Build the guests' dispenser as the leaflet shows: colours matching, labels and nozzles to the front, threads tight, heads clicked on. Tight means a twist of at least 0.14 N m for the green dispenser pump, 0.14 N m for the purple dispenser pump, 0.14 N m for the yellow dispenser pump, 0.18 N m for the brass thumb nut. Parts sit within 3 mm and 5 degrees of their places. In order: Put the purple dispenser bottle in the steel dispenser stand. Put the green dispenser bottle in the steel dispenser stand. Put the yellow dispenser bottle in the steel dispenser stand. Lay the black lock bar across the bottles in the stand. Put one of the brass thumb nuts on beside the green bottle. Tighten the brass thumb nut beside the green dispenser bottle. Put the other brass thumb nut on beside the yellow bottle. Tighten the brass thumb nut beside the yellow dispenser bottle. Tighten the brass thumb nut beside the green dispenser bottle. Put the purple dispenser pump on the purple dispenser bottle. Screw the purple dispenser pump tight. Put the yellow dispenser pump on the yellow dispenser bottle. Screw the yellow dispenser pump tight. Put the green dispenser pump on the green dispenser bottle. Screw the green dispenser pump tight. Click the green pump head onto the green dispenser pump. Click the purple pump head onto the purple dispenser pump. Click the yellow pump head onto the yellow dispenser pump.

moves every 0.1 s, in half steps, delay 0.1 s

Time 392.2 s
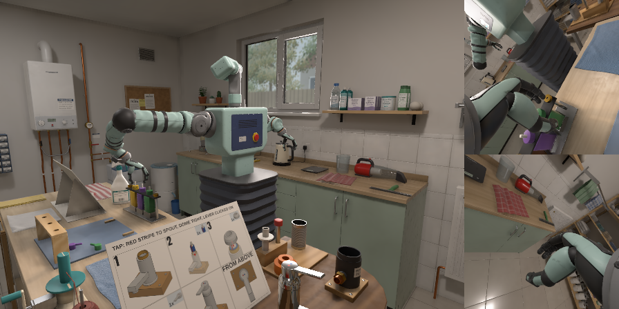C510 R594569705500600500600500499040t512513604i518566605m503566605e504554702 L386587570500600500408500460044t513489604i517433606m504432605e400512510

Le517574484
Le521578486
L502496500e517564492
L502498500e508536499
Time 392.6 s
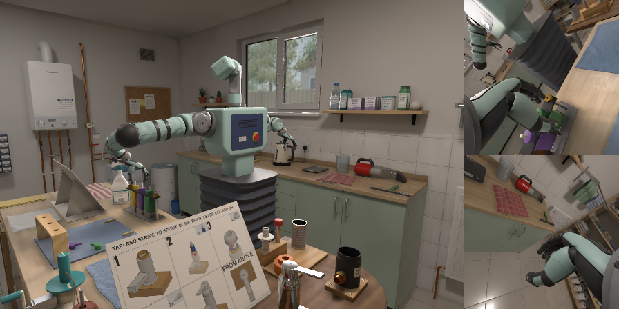C510 R594569705500600500600500499040t512513604i518566605m503566605e504554702 L386587570500600500409500460044t513489604i517433606m504432605e404527506

hold
hold
hold
L499488492500486500500t500499500i500501500
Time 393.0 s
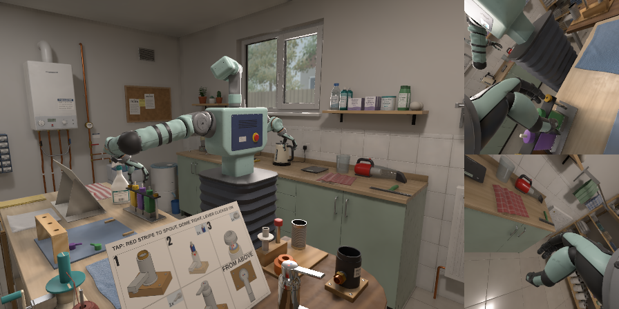C510 R594570705500600500600500499040t512513604i518566605m503566605e504554702 L386587570500600500409500460044t513489604i517433606m504432605e405532506

L496480480500472500500t500494500i500504500m500502500
L493490469500456500500t500498500i500502500
L490502463500442500500t500495500i500504500m500502500
L488510459500436500500t499501500i501500500
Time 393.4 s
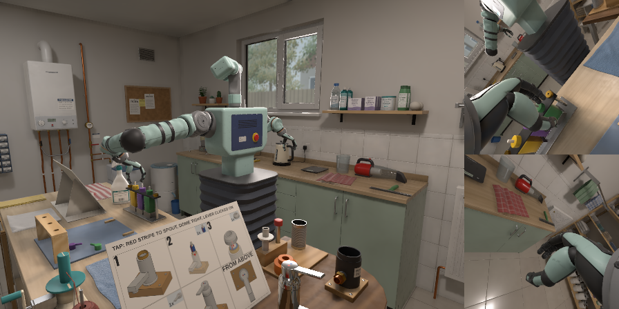C510 R594570705500600500600500499040t512513604i518566605m503566605e504554702 L384585565500600500422500437038t513486604i517435606m504434605e409529501

L488516457500436500500
L486520459500436502500i500499500
L486522459500434502500
L488522459500434500500
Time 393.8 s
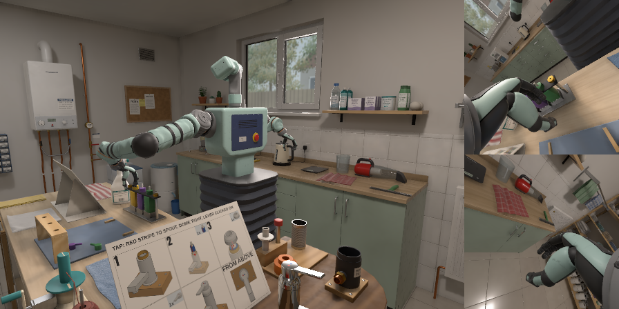C510 R594569704500600500600500499040t512513604i518566605m503566605e504554702 L381589556500600501463501407039t512486604i518435606m504435605e423532492

L488524461498436500500
L486524461498436500500
L486524459500434500500
L488526461500436502500e555518489
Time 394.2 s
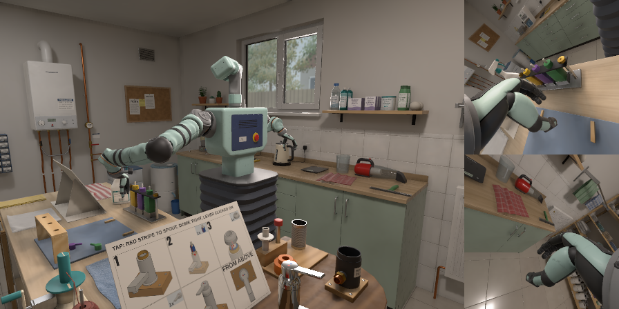C510 R594570704500600500600500499040t512513604i518566605m503566605e504554702 L378595546501600500513500401039t512487604i518435606m504435605e436535487

L488528461498436502500e551516491
L486526461498434500500
L486526461500434500500
L486528461500436502500
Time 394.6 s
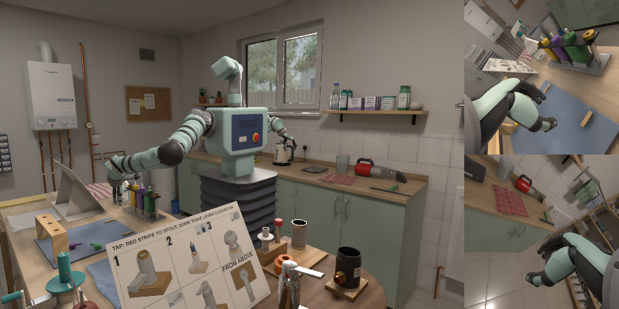C510 R594570704500600500600500499040t512513604i518566605m503566605e504554702 L374602537501600500560500420039t512487604i518435606m504435605e447538485

L486526463498436502500e537536506
L486526463498436500500e538552514
L486528463500434500500e537564525
L486528461498434500500e533572533
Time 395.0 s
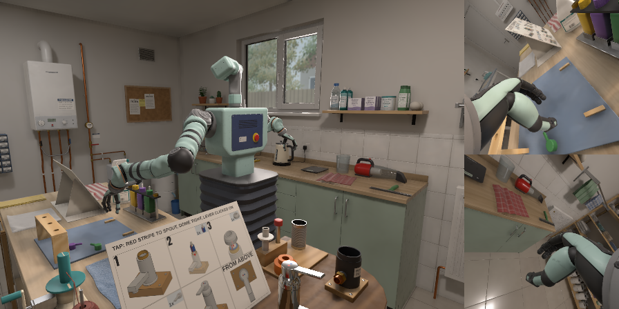C510 R594569704500600500600500499040t512513604i518566605m503566605e504554702 L371609527500600501593500464039t512487604i518435606m504435605e457548487

L484528461498434500500
L484530463498434500500
L484530463498434500500
L484530463498434500500
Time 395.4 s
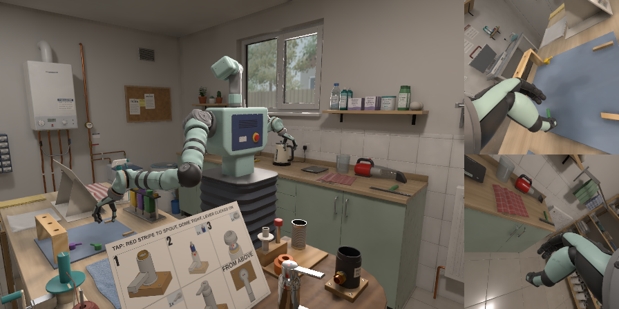C510 R595570704500600500600500499040t512513604i518566605m503566605e504554702 L368615518500600501600500508039t512487604i518435606m504435605e460560494

L484532463498436500500
L485532467498442500500
L487530473498450498500
L490526481498462498500
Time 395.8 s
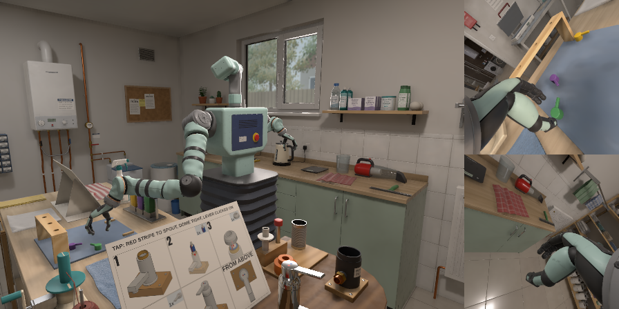C510 R594570704500600500600500499040t512513604i518566605m503566605e504554702 L365622510500600502586499552039t512487604i518435606m504435605e459573506

L493520491498476500500
L498510498498488500500
L500502502
L500498502498500500500
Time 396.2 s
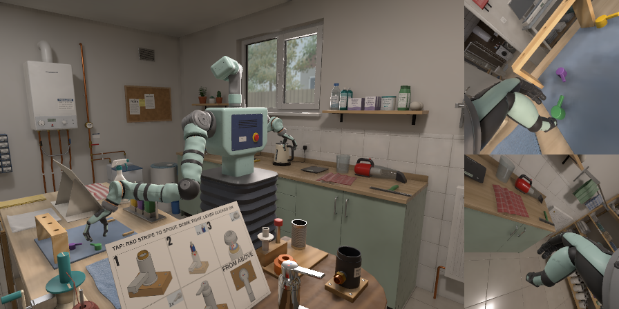C510 R594570704500600500600500499040t512513604i518566605m503566605e504554702 L364626507500600501576500565039t512487604i518435606m504435605e456578512

hold
hold
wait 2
L498498502
hold
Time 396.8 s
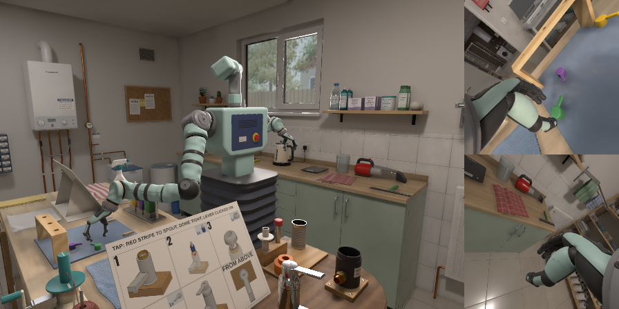C510 R594570704500600500600500499040t512513604i518566605m503566605e504554702 L364626507500600500576500565039t512487604i518435606m504435605e456578512

L498498500
hold
hold
hold
L502514500
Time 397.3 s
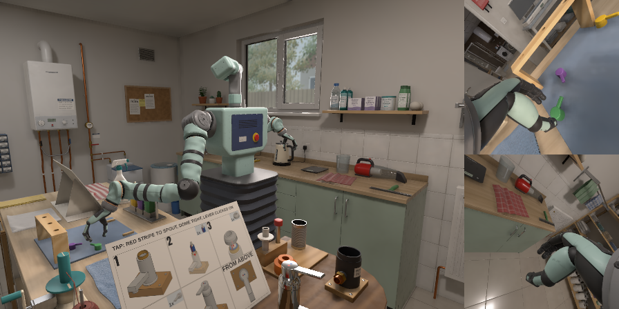C510 R594570704500600500600500499040t512513604i518566605m503566605e504554702 L363626507500600500576500565039t512487604i518435606m504435605e455579512

L502532498500502500500
L500536498
L500530500
L502520502
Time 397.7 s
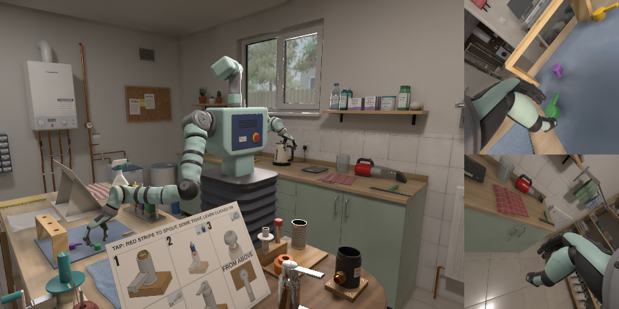C510 R594570704500600500600500499040t512513604i518566605m503566605e504554702 L363632507500600500577500564039t512487604i518435606m504435605e455579513

L500512500
L500506500
hold
hold
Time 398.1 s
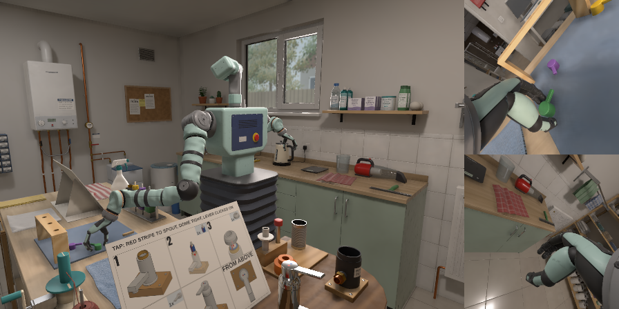C510 R594570704500600500600500499040t512513604i518566605m503566605e504554702 L363636507500600500577500564039t512487604i518435606m504435605e455580514

hold
L500496500t500495500i500506500m500506500
Lt500489500i500512500m500511500
Lt500488500i500513500m500512500
Lt500490500i500507500m500505500
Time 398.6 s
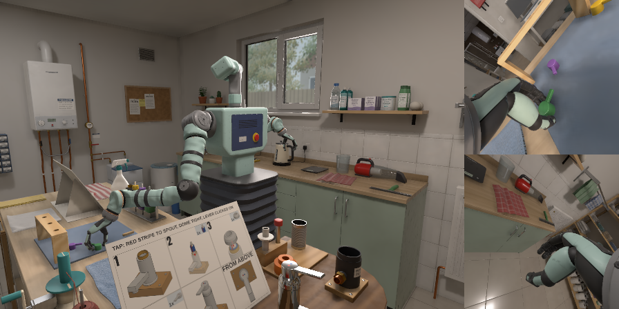C510 R594570704500600500600500499040t512513604i518566605m503566605e504554702 L363636507500600500577500564025t512481604i518443606m504442605e455580514

Lt500501500m500503500
Lt501494498i500507498m500502499
Lt502486496i500512496m500505498
Lt503479493i499514494m500505497
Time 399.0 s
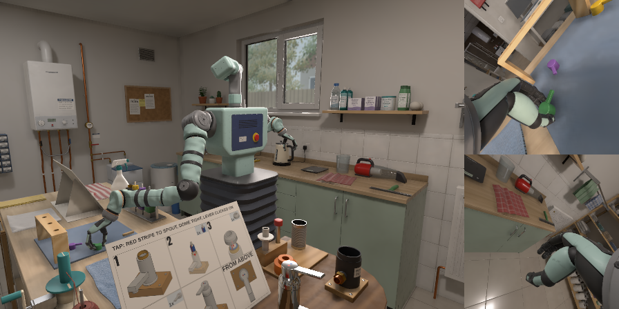C510 R594570704500600500600500499040t512513604i518566605m503566605e504554702 L363636507500600500577500564020t512479604i518446606m503446605e455580514

L500488500i499513495
L500474500t502479493i499514495m500506498
L505456508500506500500
L510438523500514500500t502480494
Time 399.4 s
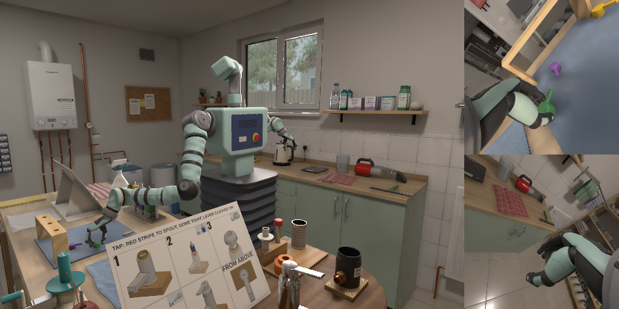C510 R594570704500600500600500499040t512513604i518566605m503566605e504554702 L363632507500600500577500564018t513477604i518447605m503446605e455579514

L516428543500528500500e519478470
L523428566500544500500e522470460
L530436581500554498500
L533444589502560498500
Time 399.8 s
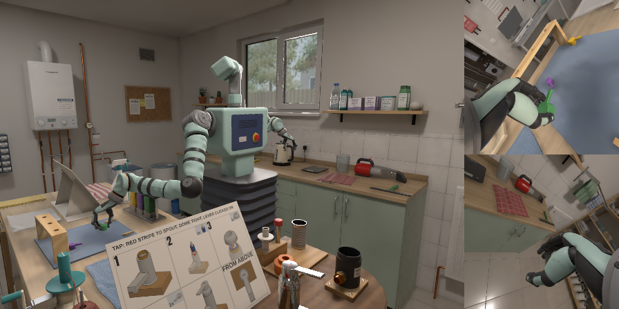C510 R594570704500600500600500499040t512513604i518566605m503566605e504554702 L368616521500600499593501537018t512478604i518447605m503446605e461574506

L533450593502562500500
L533454593502562500500
L533460591502562498500
L533462593502562498500
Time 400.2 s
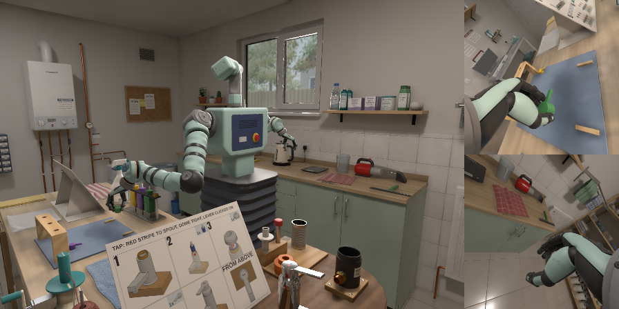C510 R595570704500600500600500499040t512513604i518566605m503566605e504554702 L375607539499600499600501496018t512478604i518447605m503446605e461568500

L533462593502564498500
L531464591502564498500
L533464593502562498500
L533464593502562498500
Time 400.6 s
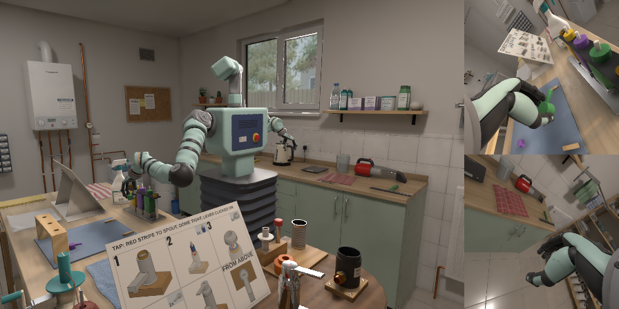C510 R594570704500600500600500499040t512513604i518566605m503566605e504554702 L383598562500600499584500446018t512478604i518447605m503446605e450559494

L531466593504562498500
L531466593504562498500
L530470585502558500500
L527478574502550500500e430490529
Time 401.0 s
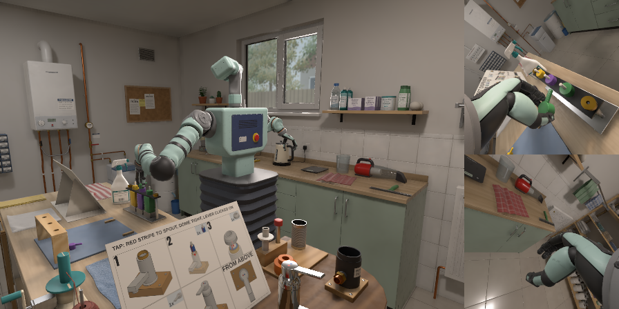C510 R594570704500600500600500499040t512513604i518566605m503566605e504554702 L388593579500600499556500417018t512478604i518447605m503446605e436554494

L522486558502540498500e445498530
L514494541502528498500
L509500525502516500500
hold
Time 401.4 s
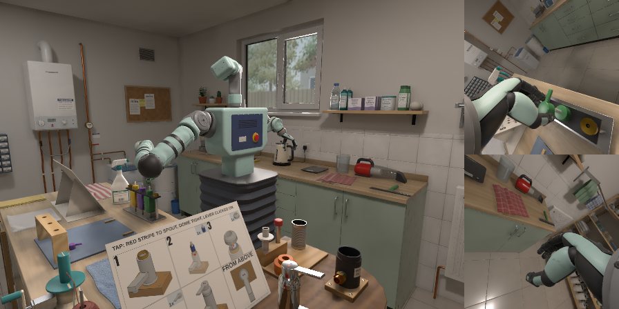C510 R594570705500600500600500499040t512513604i518566605m503566605e504554702 L392591591500600500532500405018t512478604i518447605m503446605e424553500

hold
hold
hold
L502510500498504498500
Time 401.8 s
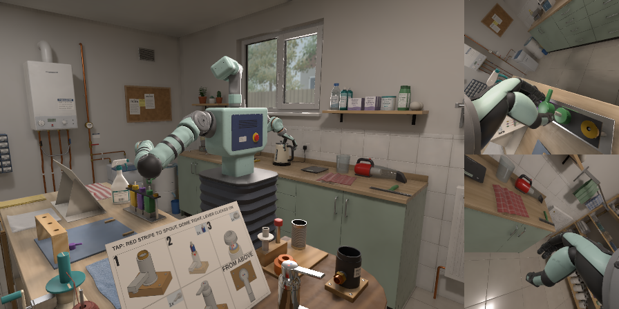C510 R594570705500600500600500499040t512513604i518566605m503566605e504554702 L393591591500600500531500405018t512478604i518447605m503446605e423553501

L502522500496508498500
L502518500496504500500
L502512500
L502510500
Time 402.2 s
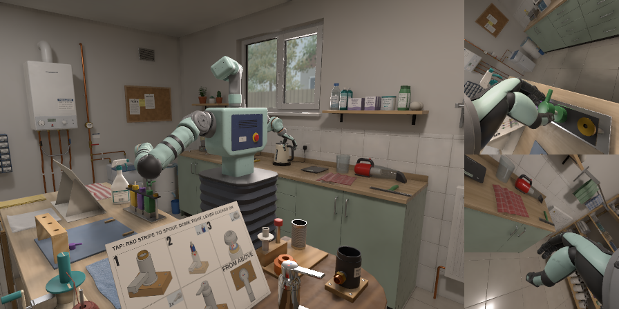C510 R594570705500600500600500499040t512513604i518566605m503566605e504554702 L393595591500600498528498404018t512478604i518447605m503446605e423554501

L502508500
L502504500
hold
hold
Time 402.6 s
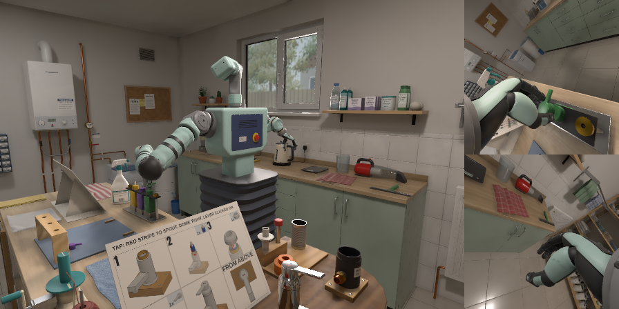C510 R594570705500600500600500499040t512513604i518566605m503566605e504554702 L393597591500600498528498404018t512478604i518447605m503446605e423555502

L500504500
L500510500
L502512500
L502514498
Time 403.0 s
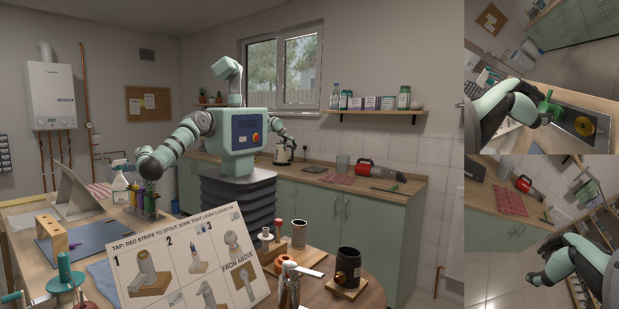C510 R594570705500600500600500499040t512513604i518566605m503566605e504554702 L393598592500600498528498404017t512477604i518448605m503447605e424556502

L500512498
L500510498
L500504498
L500496498
L500492498
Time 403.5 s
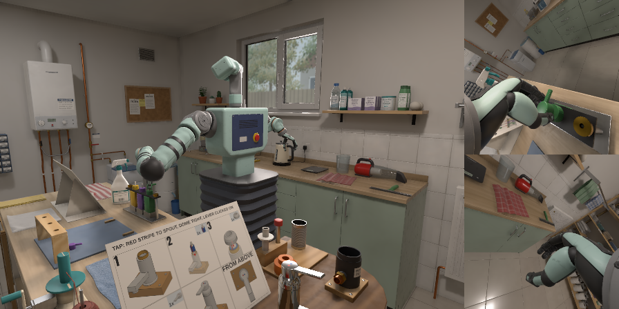C510 R595570705500600500600500499040t512513604i518566605m503566605e504554702 L393599592500600498528498404017t512477604i518448605m503447604e424556502

L500486500
hold
hold
hold
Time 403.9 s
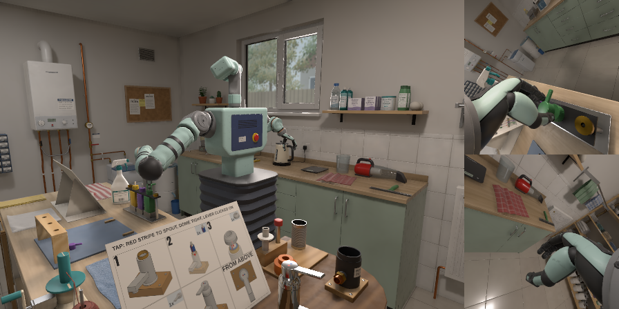C510 R594569705500600500600500499040t512513604i518566605m503566605e504554702 L393598591500600498528498404018t513478604i518448605m503447605e424555502

Lt501489497i499507498m501503499
L502490500t500501500i500501500m500501500
Li500499500m500499500
Lt500501500i500499500m500498500
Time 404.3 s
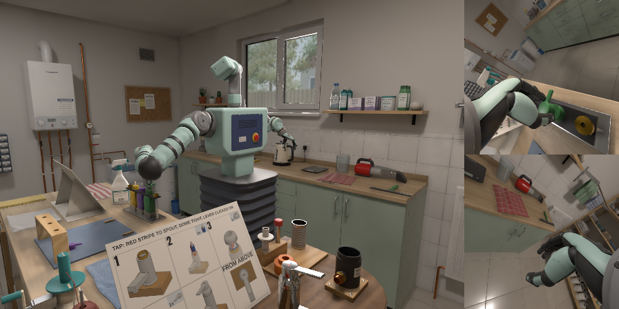C510 R594569705500600500600500499040t512513604i518566605m503566605e504554702 L393598591500600498528498404020t513479605i519446606m503446606e423555502

Lt500501500i500498500
L502496500t500502500i500498500m500497500
Lt500508500i500490500m500492500
Lm500491500
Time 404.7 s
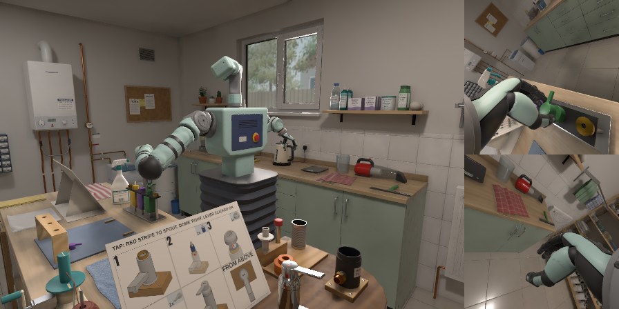C510 R594570705500600500600500499040t512513604i518566605m503566605e504554702 L393597591500600498528498404025t513481605i519444606m503443605e423555502

Lt500504500i499492499
Li499497499
hold
hold
hold
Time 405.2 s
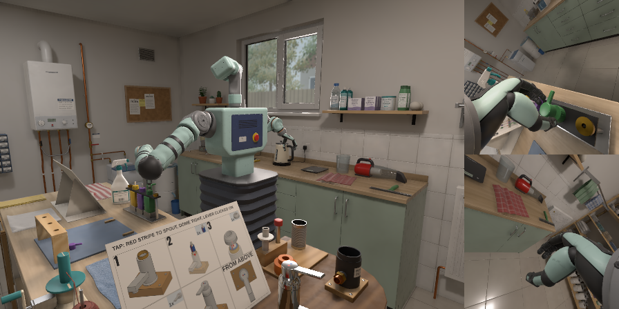C510 R594570705500600500600500499040t512513604i518566605m503566605e504554702 L393597591500600498528498404039t513487605i518435605m503435605e423555502

hold
L502486500
L502470500e492488497
L490466483500500502500e501480488
L469476453498496504500e517470472
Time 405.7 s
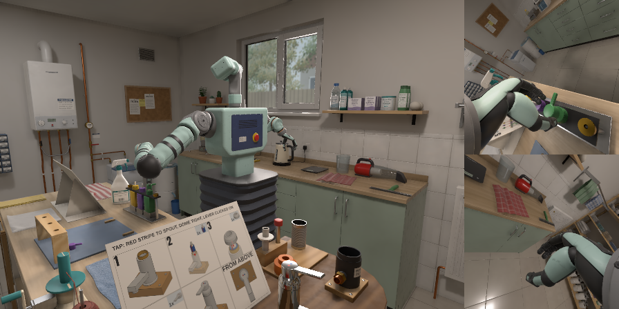C510 R594570705500600500600500499040t512513604i518566605m503566605e504554702 L392593591500600498528498404039t513486605i518435605m503435605e422554501

L453492428499494506500e535472464
L445510415499494506500e545484467
L443520411499492508500e546494473
L441522409497492508500e540498480
